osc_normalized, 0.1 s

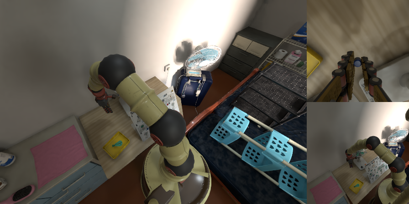R 631 100 168, 1 0 -100, 85 -53 1, 13. Base. Camera 35 147 965, 44 -37 -81, -64 -77 0

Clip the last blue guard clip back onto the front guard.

[-0.005, -0.045, 0.165, 0.004, -0.002, 0.029, 1.00, 0.000, 0.000, 0.000]
